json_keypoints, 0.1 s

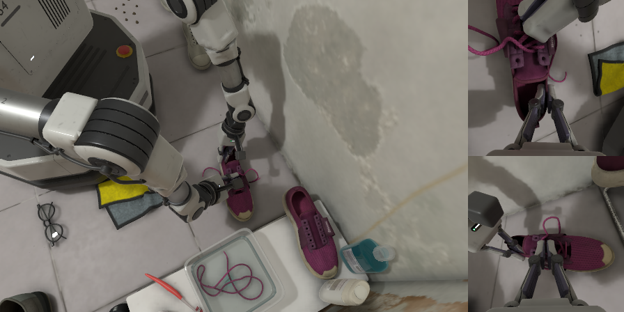R 598 -66 109, 35 68 -64, 65 -67 -35, 3. L 538 5 65, -10 -35 -93, -86 -44 26, 4. Camera 648 -360 947, -8 40 -91, 95 32 5
{"right": {"points": [555.8, -148.1, 186.0, 590.8, -58.7, 113.2, 605.8, -74.2, 105.0]}, "left": {"points": [550.3, 47.4, 176.5, 528.0, 0.0, 67.9, 548.1, 10.4, 61.7]}}

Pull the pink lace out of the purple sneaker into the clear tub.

{"right": {"points": [555.6, -150.3, 187.2, 585.1, -55.4, 117.1, 610.8, -82.0, 103.1]}, "left": {"points": [550.0, 48.0, 173.0, 529.6, 1.0, 64.0, 546.9, 10.2, 58.7]}}
